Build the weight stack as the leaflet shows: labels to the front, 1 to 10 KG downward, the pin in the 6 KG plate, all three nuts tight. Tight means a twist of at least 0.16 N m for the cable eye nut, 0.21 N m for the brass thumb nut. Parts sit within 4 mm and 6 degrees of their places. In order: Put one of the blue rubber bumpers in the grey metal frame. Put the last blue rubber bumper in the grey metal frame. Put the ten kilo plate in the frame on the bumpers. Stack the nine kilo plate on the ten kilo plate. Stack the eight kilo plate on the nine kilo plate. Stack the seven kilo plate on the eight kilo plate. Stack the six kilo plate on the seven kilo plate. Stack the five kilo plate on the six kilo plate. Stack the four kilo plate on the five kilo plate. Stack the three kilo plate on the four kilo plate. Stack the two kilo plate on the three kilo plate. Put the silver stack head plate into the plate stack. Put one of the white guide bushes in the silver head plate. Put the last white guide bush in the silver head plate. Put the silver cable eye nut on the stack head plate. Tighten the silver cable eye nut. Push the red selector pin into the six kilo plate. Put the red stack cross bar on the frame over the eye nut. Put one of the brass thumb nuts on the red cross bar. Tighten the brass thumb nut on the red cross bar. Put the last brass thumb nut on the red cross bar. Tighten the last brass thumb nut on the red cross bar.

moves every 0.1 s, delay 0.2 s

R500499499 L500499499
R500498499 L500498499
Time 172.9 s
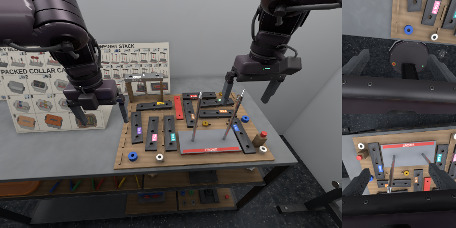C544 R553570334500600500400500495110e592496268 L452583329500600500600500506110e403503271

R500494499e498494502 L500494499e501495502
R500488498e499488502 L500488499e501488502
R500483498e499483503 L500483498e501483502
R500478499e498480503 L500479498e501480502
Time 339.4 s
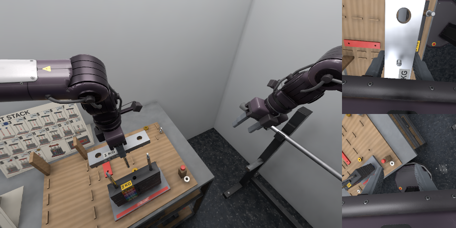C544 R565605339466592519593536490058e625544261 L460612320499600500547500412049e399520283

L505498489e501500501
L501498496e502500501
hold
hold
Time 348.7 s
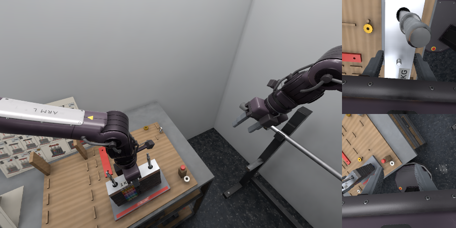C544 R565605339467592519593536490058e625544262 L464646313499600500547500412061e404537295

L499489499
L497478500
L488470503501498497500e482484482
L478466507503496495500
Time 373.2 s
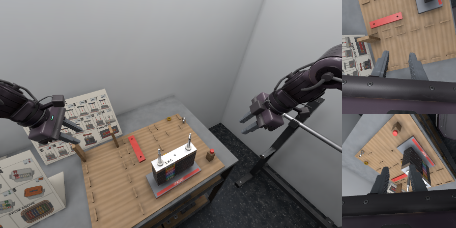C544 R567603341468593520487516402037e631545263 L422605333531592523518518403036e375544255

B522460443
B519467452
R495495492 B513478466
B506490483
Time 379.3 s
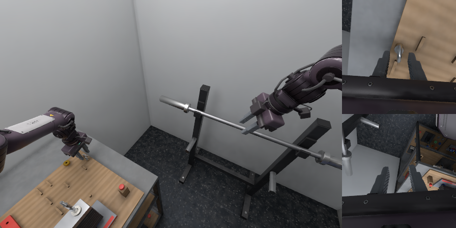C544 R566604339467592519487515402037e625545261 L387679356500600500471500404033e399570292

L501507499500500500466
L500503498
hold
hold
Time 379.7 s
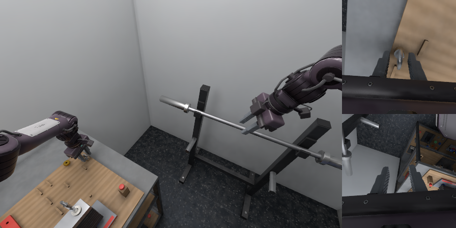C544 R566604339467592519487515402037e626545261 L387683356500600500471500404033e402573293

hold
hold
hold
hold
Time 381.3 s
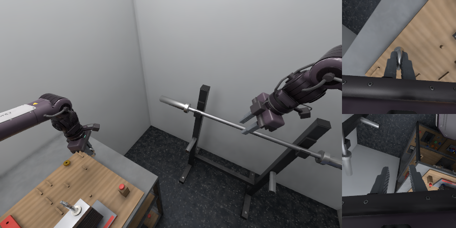C544 R566604339467592519487515402037e626545261 L411652345510600497518495402007e384557280

L540456481498476501500e502468499
L540456481498476503500e507467503
L540456481498476504500e513463507
L540456482499476505500e517460508
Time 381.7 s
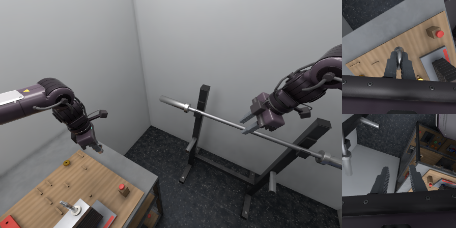C544 R566604339467592519487515402037e625545262 L429632337509600499553495415007e384543278

L538459482499477505500e522459508
L535461483499478504500e524462507
L528467486499482503500e522468505
L520477489499487502500e519475503
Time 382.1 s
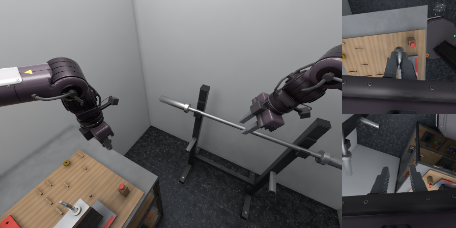C544 R566604339467592519487515402037e625545262 L445614330502600501579499439007e391526280

L511487493499492501500e513484502
L503495497e506493501
hold
hold
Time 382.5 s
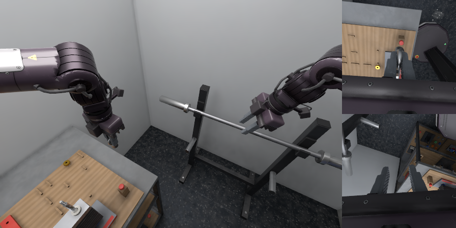C544 R566604340467592519487515402037e625545262 L451607327499600500587501450007e396518280

hold
hold
L500499498
B495504500
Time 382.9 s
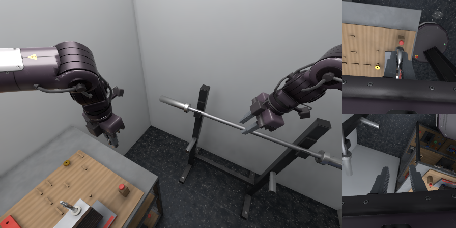C544 R566604339467592519487515402037e625545262 L451607327499600500587500450007e397518280

B485510500
B474518500
B465524501
B457529502
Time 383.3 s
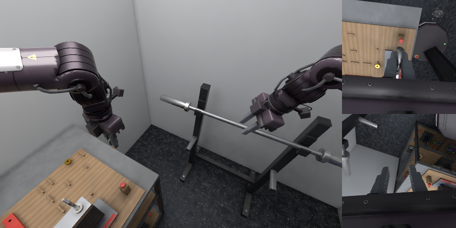C545 R565605338466592519486515402037e624545259 L450607325499600499587500450007e394518277

B452532502
B450534501
B450535501
B453533501
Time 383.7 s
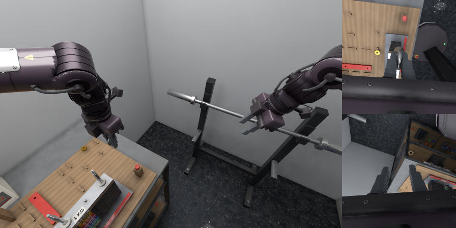C544 R566604339467592519487516402037e626545262 L451607327500600500587500450007e397518280

B457530501
B463525501
B471520501
B481513500
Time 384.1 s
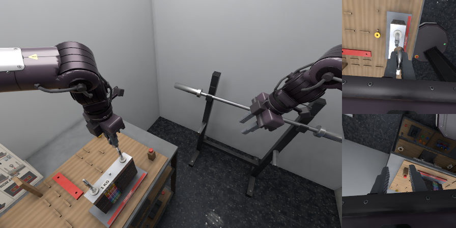C544 R566604340467592519487516402037e626545263 L451607328500600500587500450007e398518281

B491506500
hold
hold
hold
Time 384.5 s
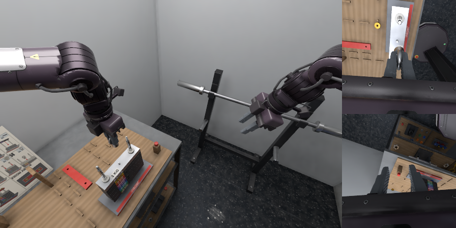C544 R566604341467592519487516402037e626545264 L451607328500600500587500450007e398518282

hold
hold
hold
hold
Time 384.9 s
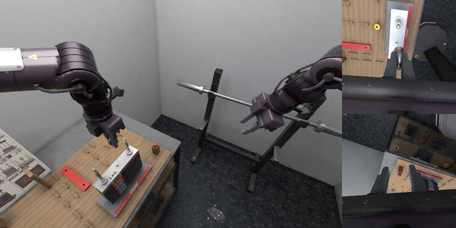C544 R566604339467592519487515402037e625545261 L451607327499600500587501450007e396518279

hold
hold
L498508498
L496518496
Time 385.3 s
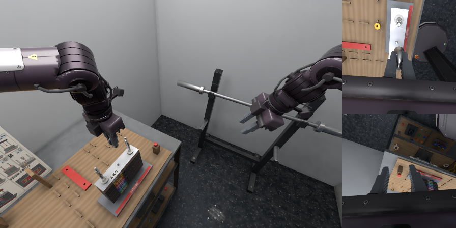C544 R566604340467592519487515402037e625545262 L451607327499600500587500450007e397518280

L493528495
L492534495
L492536495e496515506
L494533496e498513506
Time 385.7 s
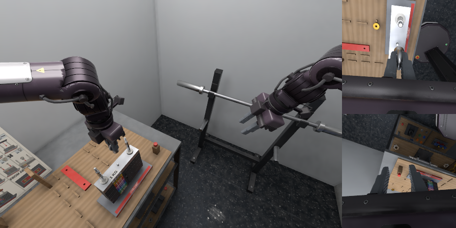C544 R566604340467592519487516402037e625545262 L449619326499600500587500450007e395524282

L495525496e498511505
L496516496e498508503
L498507497e500504502
Le501502502
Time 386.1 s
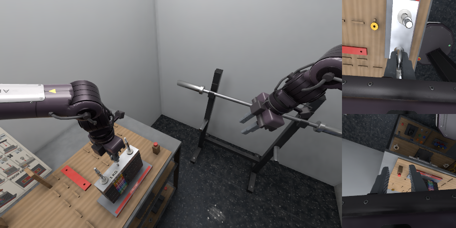C544 R566604339467592519487515402037e625545261 L447631324499600500587500450007e394529284

hold
hold
hold
hold
L499499499
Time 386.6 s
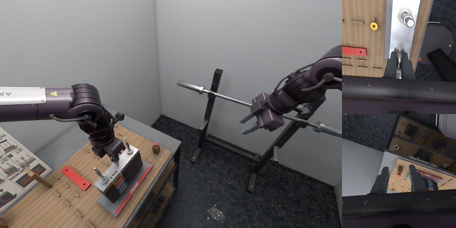C544 R566604340467592519487515402037e625545262 L447632324499600500587500450007e394529284

L498499499
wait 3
L501502496500500499500
L502505494
L501506495
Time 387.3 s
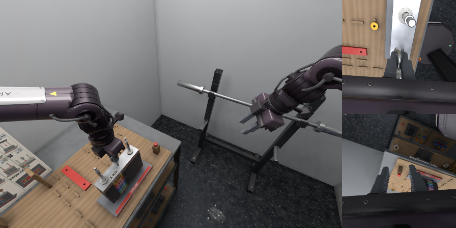C544 R566604339467592519487515402037e625545262 L446632324500600500587500450007e393529284

L500505497
L499505498
L499505499
L499503499
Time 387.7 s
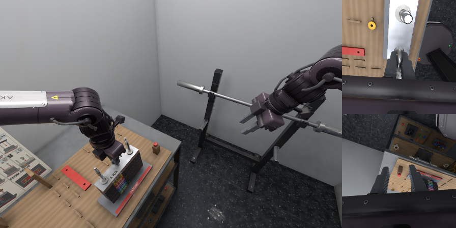C544 R566604340467592519487515402037e625545262 L447634323500600500587500450007e393531284

hold
hold
L499499499500523500500
L499499499500547500500e499505501
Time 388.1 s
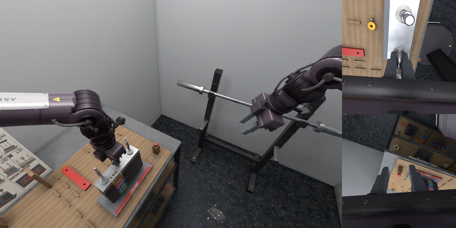C544 R566604339467592519487515402037e625545262 L447636323500600500587500450007e393531285

L499499499500555500500
L499499499500556500500e501502502
L499499499500556500500
L499499499500555500500
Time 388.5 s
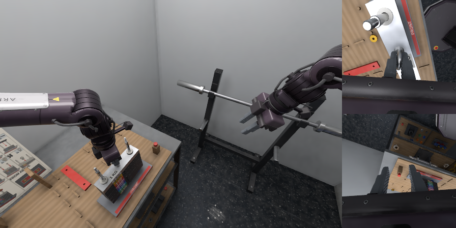C544 R566604339467592519487515402037e625545262 L447635323500600500536500407007e393532285

L499499499500555500500e501502502
L499499499500556500500
L499499499500556500500
L500499499500556500500e501503502
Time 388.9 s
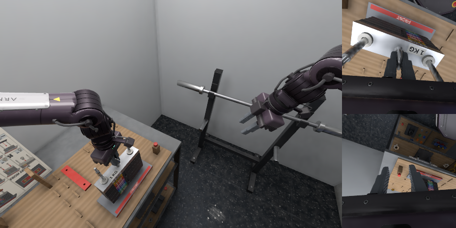C544 R566605339467592519487515402037e625545262 L447636323500600500453500412007e393532285

L500499499500556500500
L500499499500556500500
L500499499500556500500e502501502
L500499499500555500500
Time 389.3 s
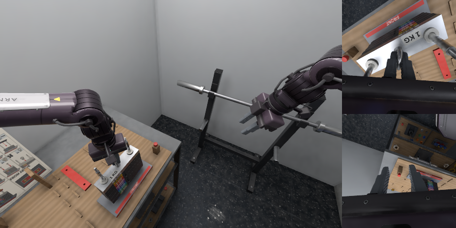C544 R566604339467592519487515402037e625545262 L447636324500600500402500479007e394531285

L500499499500555500500e502500502
L500499498500556500500e501501502
L500499498500556500500
L499499498500556500500e501501501
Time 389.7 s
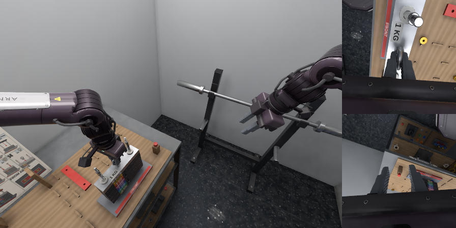C544 R566604340467592519487515402037e625545262 L447636324500600500420500560007e393532285

L499499498500555500500
L499499498500555500500
L499499498500556500500e501503502
L499499498500553500537
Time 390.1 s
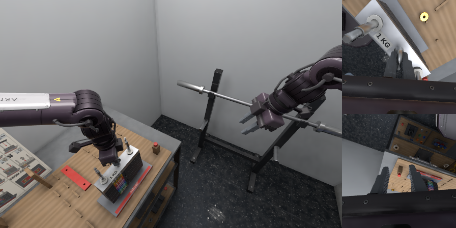C544 R566604339467592519487515402037e625545261 L447636323500600500493500600007e394531285

L499499499500532500500
L499499499500511500500
hold
hold
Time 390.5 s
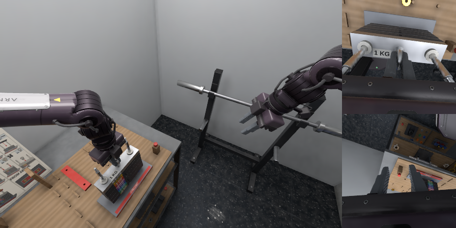C544 R566604339467592519487515402037e625545262 L447636323500600500552500585008e394531285

hold
hold
hold
L500500498500495500500
